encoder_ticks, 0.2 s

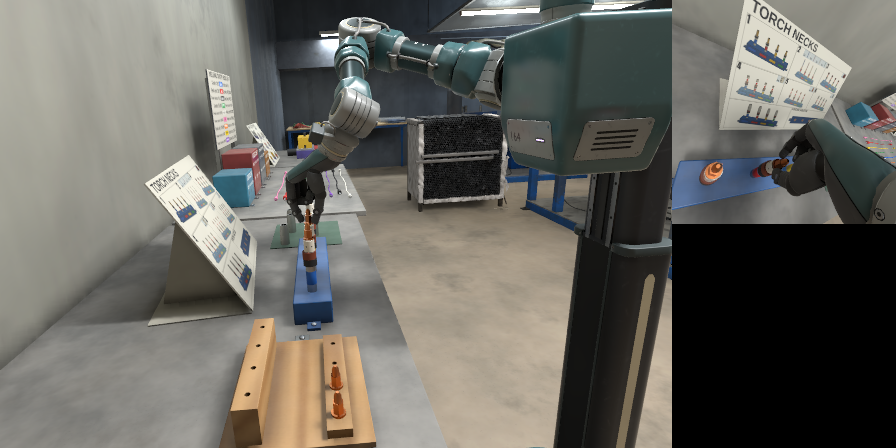R joints 114 36 -125 127 -119 82 -53, 475 -120 963, 0 0 -100, 84 -55 0, 8, tips 15 31 125, 16 63 125, 6 44 74, -10 40 66, -21 39 60. Torso joints 703. Base. Camera 471 667 1180, -6 -96 -29, -100 8 -5
3342,2462,621,3488,694,2986,1443,8,15,31,125,16,63,125,6,44,74,-10,40,66,-21,39,60,703,0,0,2048

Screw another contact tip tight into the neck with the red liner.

3345,2591,611,3532,577,2808,1125,8,15,31,125,16,63,125,6,44,74,-10,40,66,-21,39,60,702,0,0,2048
